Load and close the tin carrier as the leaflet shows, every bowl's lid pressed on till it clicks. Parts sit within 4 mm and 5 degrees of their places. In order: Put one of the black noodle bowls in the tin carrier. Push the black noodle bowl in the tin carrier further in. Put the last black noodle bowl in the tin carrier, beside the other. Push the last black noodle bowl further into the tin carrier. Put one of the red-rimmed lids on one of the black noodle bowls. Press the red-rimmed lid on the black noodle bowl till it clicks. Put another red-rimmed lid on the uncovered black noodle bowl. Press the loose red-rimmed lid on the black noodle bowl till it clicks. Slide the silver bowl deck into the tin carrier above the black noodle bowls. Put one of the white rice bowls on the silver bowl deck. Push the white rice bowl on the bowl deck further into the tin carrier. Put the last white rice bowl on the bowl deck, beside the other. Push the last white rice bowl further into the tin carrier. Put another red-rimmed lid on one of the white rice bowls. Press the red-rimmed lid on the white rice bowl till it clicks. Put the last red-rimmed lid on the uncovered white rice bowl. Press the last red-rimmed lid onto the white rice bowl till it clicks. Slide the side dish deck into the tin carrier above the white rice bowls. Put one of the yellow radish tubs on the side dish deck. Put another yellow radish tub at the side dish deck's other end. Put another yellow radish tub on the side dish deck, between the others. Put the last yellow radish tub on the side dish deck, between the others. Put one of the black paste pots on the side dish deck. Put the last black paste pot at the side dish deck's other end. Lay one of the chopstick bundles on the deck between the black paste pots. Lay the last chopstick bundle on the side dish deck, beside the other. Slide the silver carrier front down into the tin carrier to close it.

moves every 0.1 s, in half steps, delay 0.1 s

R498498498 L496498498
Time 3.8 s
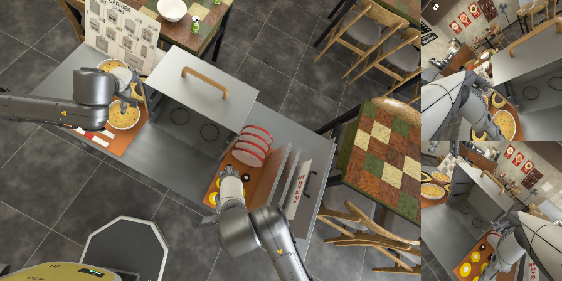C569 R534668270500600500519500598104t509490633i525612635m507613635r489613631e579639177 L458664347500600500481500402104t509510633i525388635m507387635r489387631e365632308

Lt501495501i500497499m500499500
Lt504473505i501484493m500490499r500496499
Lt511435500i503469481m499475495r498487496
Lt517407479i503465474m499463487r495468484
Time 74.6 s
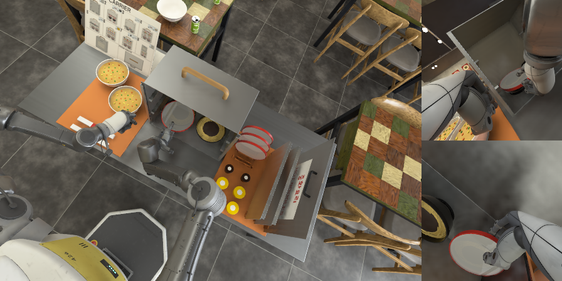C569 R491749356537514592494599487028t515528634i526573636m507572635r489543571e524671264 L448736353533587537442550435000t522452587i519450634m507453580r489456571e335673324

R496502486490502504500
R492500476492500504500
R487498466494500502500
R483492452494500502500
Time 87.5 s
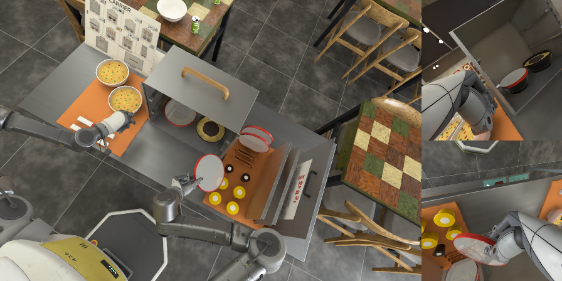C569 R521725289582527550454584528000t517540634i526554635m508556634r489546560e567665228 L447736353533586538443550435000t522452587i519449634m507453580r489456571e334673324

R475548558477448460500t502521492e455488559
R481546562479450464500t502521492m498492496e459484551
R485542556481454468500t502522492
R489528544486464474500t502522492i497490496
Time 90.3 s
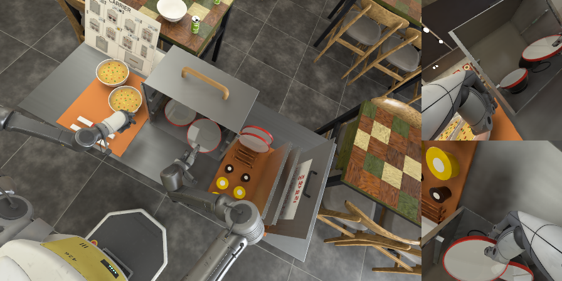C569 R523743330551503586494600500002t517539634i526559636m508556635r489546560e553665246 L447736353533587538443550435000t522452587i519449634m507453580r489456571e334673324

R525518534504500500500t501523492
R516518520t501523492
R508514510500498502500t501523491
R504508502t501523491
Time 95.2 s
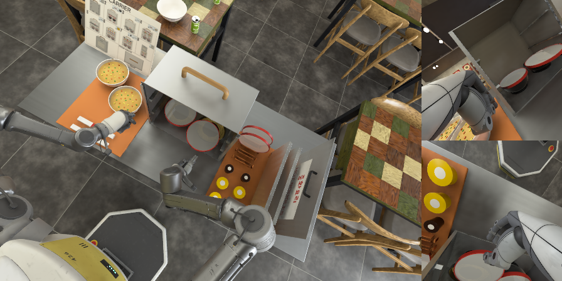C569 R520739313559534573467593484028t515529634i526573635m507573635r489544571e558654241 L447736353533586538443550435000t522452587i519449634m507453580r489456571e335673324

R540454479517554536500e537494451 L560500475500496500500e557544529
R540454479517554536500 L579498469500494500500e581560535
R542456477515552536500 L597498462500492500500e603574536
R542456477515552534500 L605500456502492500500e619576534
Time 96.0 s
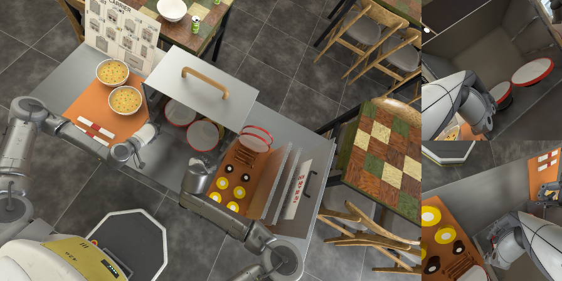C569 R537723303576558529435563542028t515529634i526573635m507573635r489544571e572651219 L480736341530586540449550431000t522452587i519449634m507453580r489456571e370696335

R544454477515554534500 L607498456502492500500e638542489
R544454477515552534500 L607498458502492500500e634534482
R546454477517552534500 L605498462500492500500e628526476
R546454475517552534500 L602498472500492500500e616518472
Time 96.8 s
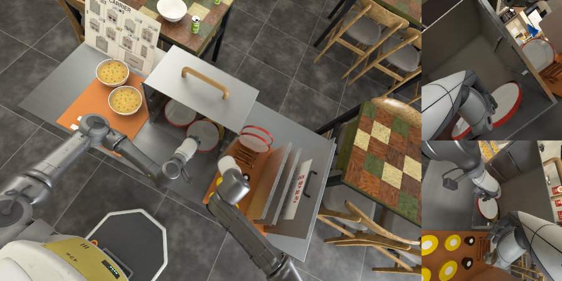C569 R555706292546589496468520592028t515529634i526573635m507573635r489544571e580647193 L523737332525587544456550426000t522452587i519449634m507453580r489456571e418707328

R544456475515552534500 L537506561e516486502
R544456475515552534500 L525504550e510490502
R542458473515548532500 L509500528e502494502
R538462475513544530500 Le498498502
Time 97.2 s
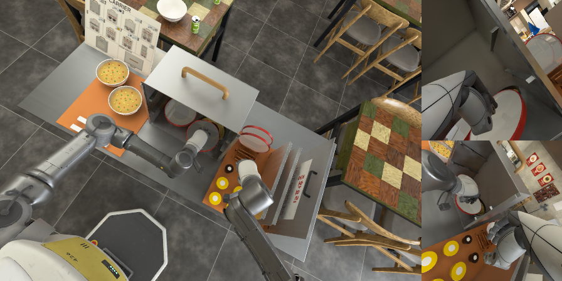C569 R564697288520598494501505600028t515529634i526573635m507573635r489544571e581645180 L532739343524587544456550426000t522452587i519449634m507453580r489456571e423704328

R528470481510534522500 L496498502500500498500
R518480488506524514500 L496500502
R508490494504514508500
R502494498
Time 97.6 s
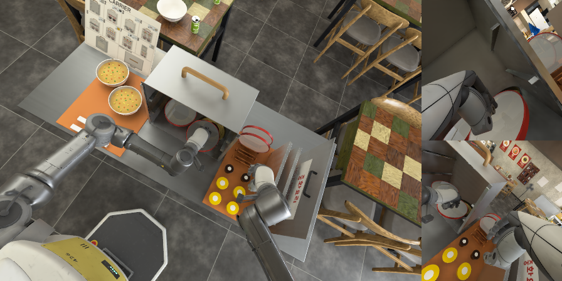C569 R570691284502600499526500597028t515529634i526573635m507573635r489544571e581643172 L532739344525586544456550426000t522452587i519449634m507453580r489456571e423704328

hold
hold
hold
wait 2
R494498502 L494498500
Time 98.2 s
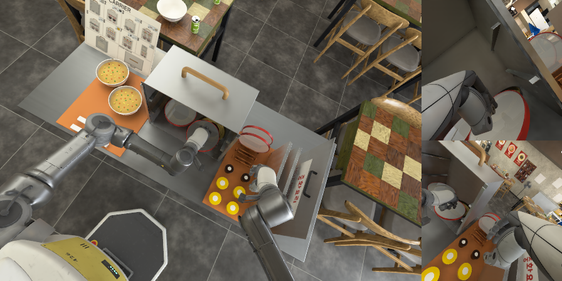C569 R570691284500600500529500596028t515529634i526573635m507573635r489544571e581643171 L532739344525586544456550426000t522452587i519449634m507453580r489456571e423704328

hold
hold
hold
L488504500
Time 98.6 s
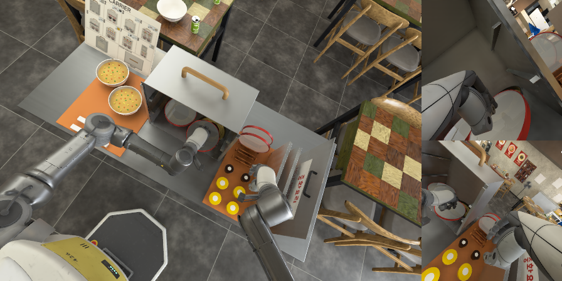C569 R570691284500600500529500596028t515529634i526573635m507573635r489544571e581643171 L532739345525586544456550426000t522452587i519449634m507453580r489456571e422704328

L480508502
L478514502
L482516502498500498500
L490514504
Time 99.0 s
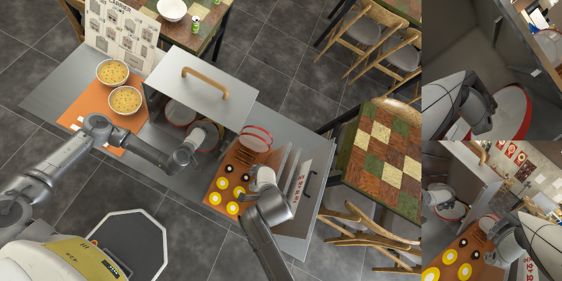C569 R570691284500600500528500596028t515529634i526573635m507573635r489544571e581643171 L529742345525586544456550426000t522452587i519449634m507453580r489456571e420705329

L498508506
L506504510
L512504516
L516502522i499499500e516490500
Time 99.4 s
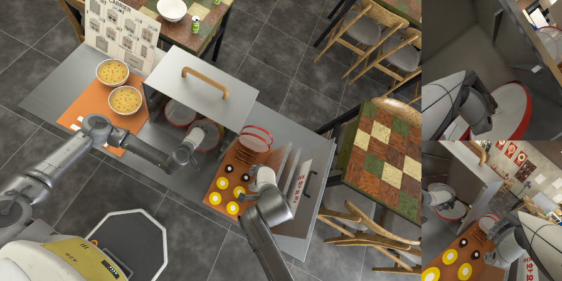C569 R570691284500600500528500596028t515529634i526573635m507573635r489544571e581643171 L529743347526587543457550425000t522452587i519449634m507453580r489456571e419706328

L516502520i499498500
L514502520
L514504520i499497501
L516506520
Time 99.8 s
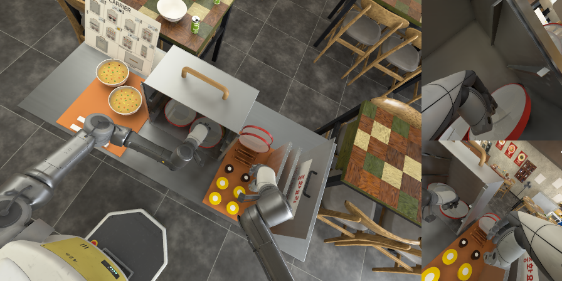C569 R570691284501600500528500596028t515529634i526573635m507573635r489544571e581643171 L533743351526587543457550425000t522453587i519450634m507453580r489456571e422704328

L516510522
L516510522
L514510522
L512510518
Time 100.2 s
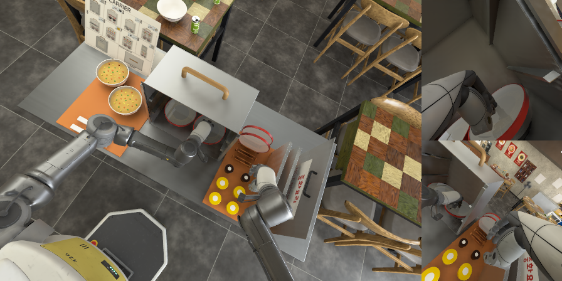C569 R570691284500600500528500596028t515529634i526573635m507573635r489544571e581643172 L537744355526586543457550425000t522452587i518447635m507453580r489456571e425704327

L508506512e512494498
L500496506
L494484500
L490474494i500501500
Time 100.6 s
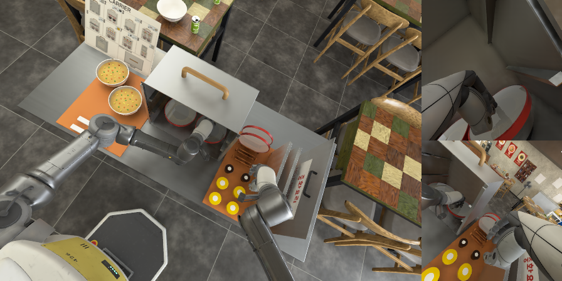C569 R570691284500600500528500596028t515529634i526573635m507573635r489544571e581643172 L539744357526587543456550425000t522452587i518448635m507453580r489456571e427702327

L490474490
L494482492
hold
hold
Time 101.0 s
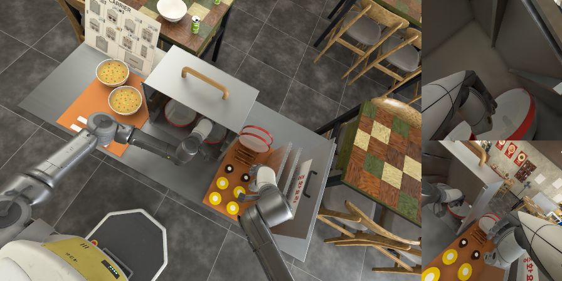C569 R570691284501600500528500596028t515529634i526573635m507573635r489544571e581643171 L538740356526587543456550425000t522452587i519448634m507453580r489456571e425701328

hold
L496504492
L496510486
L496516484500502502500
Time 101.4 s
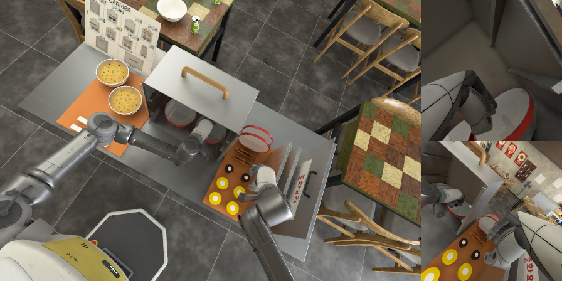C569 R570691284500600500528500596028t515529634i526573635m507573635r489544571e581643171 L538741355526587543456550425000t522452587i519448634m507453580r489456571e425701328

L498520486
L498522490
L498522496e506508494
L496522500e506506496
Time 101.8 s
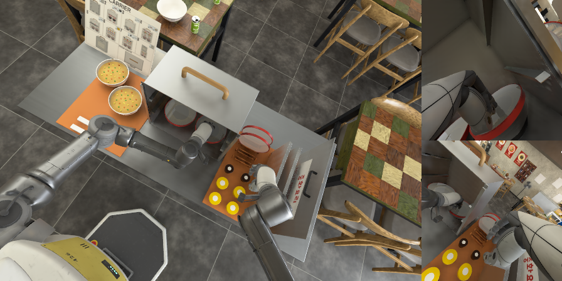C569 R570691284500600500528500596028t515529634i526573635m507573635r489544571e581643171 L538744353525587543456550426000t522452587i518447635m507453580r489456571e426704327

L496528502500500500500e506512492
L498532504e504512492
L498532504
L498530506
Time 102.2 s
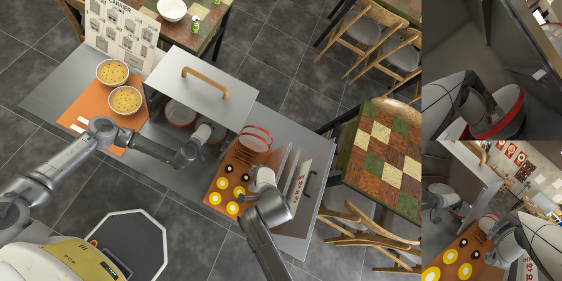C569 R570691283501600500528500596028t515529634i526573635m507573635r489544571e581643172 L537745352527586544456552426000t522452587i518445636m507453580r489456571e426704326

L500526508
L500522510
L500518510i501505498
L502516512i501505498
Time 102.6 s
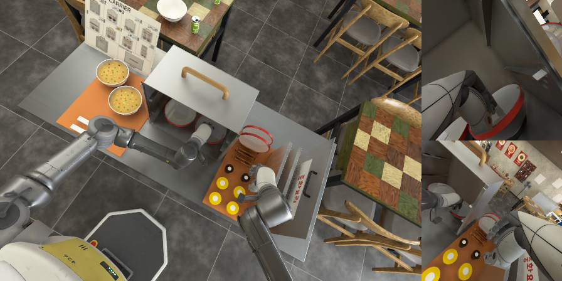C569 R570691284501600500528500596028t515529634i526573635m507573635r489544571e581643172 L538745352527586544456551426000t522452587i518446635m507453580r489456571e426704326

L502518514i501505498
L504520516i500501500
L504522516
L504522516i500499500
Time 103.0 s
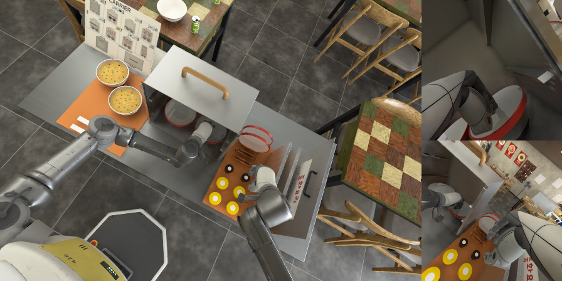C569 R570691283501600500528500596028t515529634i526573635m507573635r489544571e581643172 L538744354527586544456551426000t522452587i519453633m507453580r489456571e426704327

L504524514i500498501
L502522512i500498501
L500520508i499495502
L500510506i499495502
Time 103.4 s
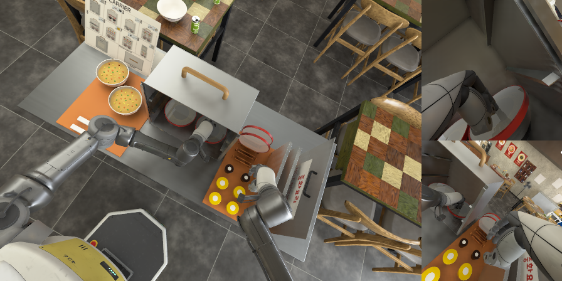C569 R570691283501600500528500596028t515529634i526573635m507573635r489544571e581643172 L539744355526586543456551426000t522453587i520457631m507453580r489456571e427703327

L498498504i499494502
L496486502i499495502
L496478500i499495502
L494480498i499496501e504486504
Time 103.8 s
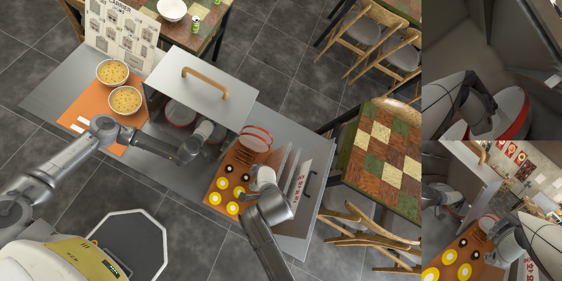C569 R571691284500600500528500596028t515529634i526573635m507573635r489544571e581643172 L539743356525587543455550426000t522453587i519451634m507453580r489456571e427703327

hold
hold
Li500498501
L498498500i500498501
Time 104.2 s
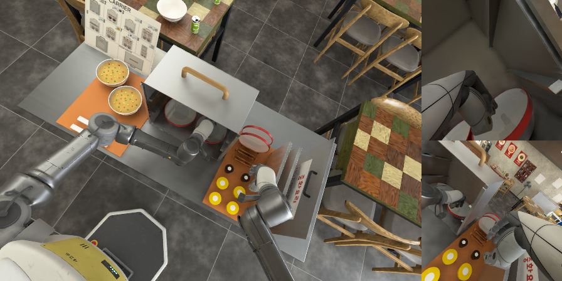C569 R570691284501600500528500596028t515529634i526573635m507573635r489544571e581643171 L539741356526587543456550426000t522453587i519451634m507453580r489456571e427701328

hold
L496496490
L492496476
L485496456
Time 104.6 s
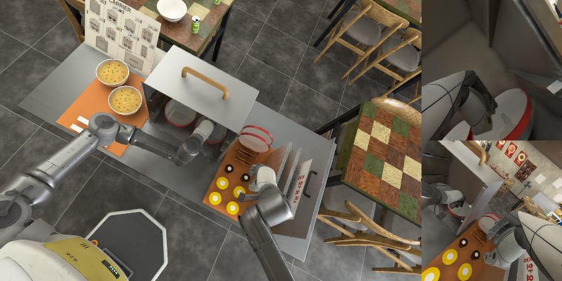C569 R570691284500600500528500596028t515529634i526573635m507573635r489544571e581643171 L539741355526587543456550426000t522452587i519449634m507453580r489456571e427701328

L481496440
L479496432e502514492
L479496430e506512492
L481504440e506514490
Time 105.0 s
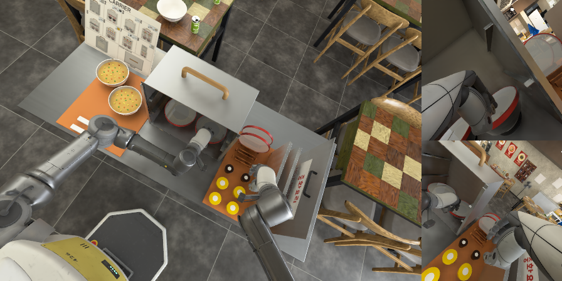C569 R570691284500600500528500596028t515529634i526573635m507573635r489544571e581643171 L536740342526586543456550426000t522452587i519448634m507453580r489456571e426704327

L485516454
L492524474
L496526492
L498520504
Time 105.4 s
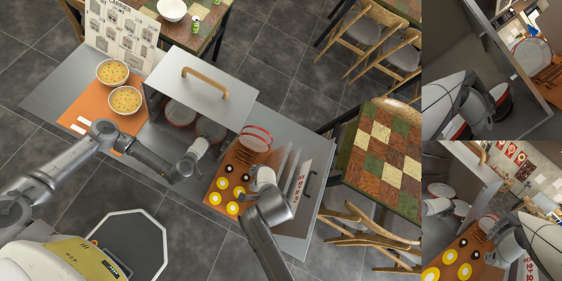C569 R570691284500600500528500596028t515529634i526573635m507573635r489544571e581643171 L534744334526587543456550426000t522452587i519448634m507453580r489456571e426707325

L500510510500498500500
L500504512
L500502514
L500502514
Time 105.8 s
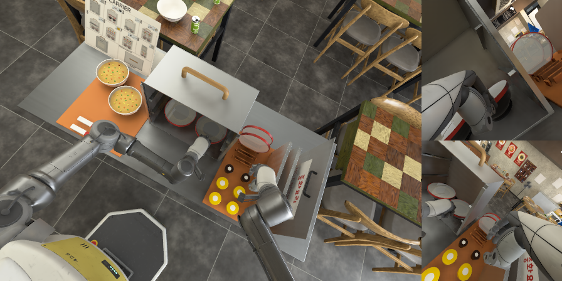C569 R570691284500600500528500596028t515529634i526573635m507573635r489544571e581643171 L534747336525587543456550425000t522452587i519450634m507453580r489456571e426709324

L500502514i499497501
L502500512i499496501
L500500508i499495502
L498498502
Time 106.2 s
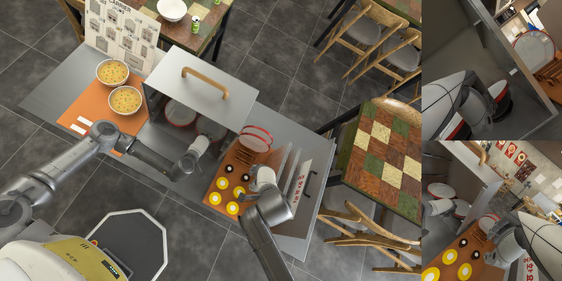C569 R570691284500600500528500596028t515529634i526573635m507573635r489544571e581643172 L535747339525587543456550425000t522453587i519451633m507453580r489456571e426709324

L494498492
L492496486i499494502e502498502
L490496478e502498500
L492490478
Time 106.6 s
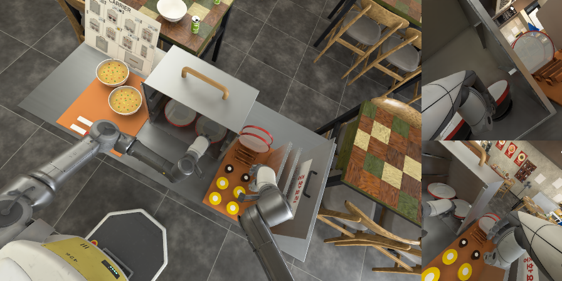C569 R570691284500600500528500596028t515529634i526573635m507573635r489544571e581643171 L534747337525587543456550425000t522452587i518447635m507453580r489456571e426709324

L492478478i500501500
L494468486i500502499
L496466492
L496476496
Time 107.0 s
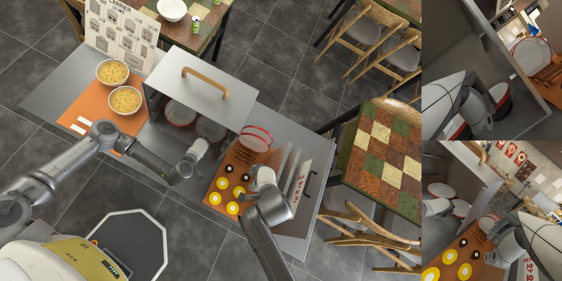C569 R570691284500600500528500596028t515529634i526573635m507573635r489544571e581643171 L533742334525586543456550425000t522452587i519449634m507453580r489456571e426708324

L496488496i500498501
L498494498i500498501
hold
hold
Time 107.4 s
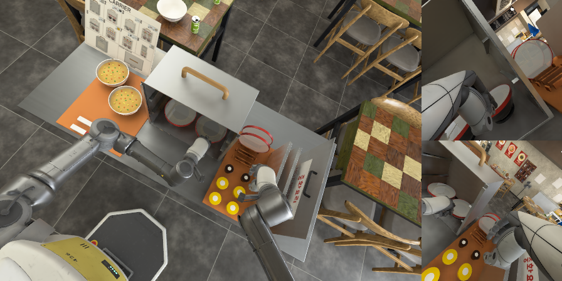C569 R570691284500600500528500596028t515529634i526573635m507573635r489544571e581643171 L533740333525587543456550425000t522452587i519449634m507453580r489456571e426707325

hold
L488496492
L476492484
L464490477e482500508
L455488469e480500508
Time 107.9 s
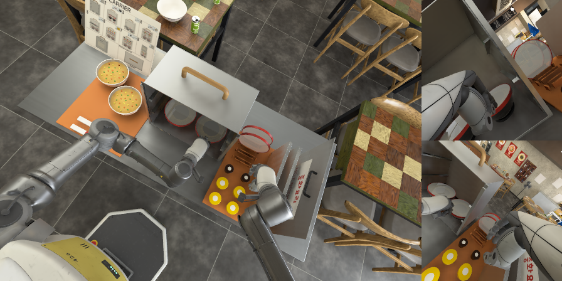C569 R570691284500600500528500596028t515529634i526573635m507573635r489544571e581643171 L531740331525587543456550425000t522452587i519448635m507453580r489456571e425708325

L451486465
L453486465
L461490473
L472494481
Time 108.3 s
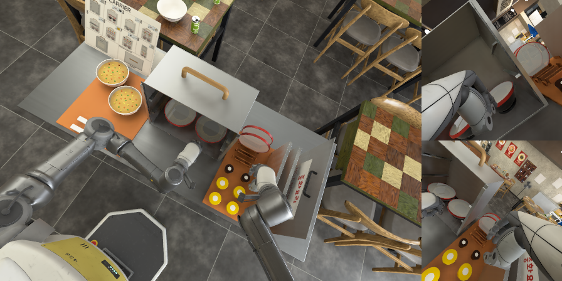C569 R570691284500600500528500596028t515529634i526573635m507573635r489544571e581643171 L522737325526586543456550425000t522452587i519448635m507453580r489456571e420709326

L484496490
L492498494
hold
hold
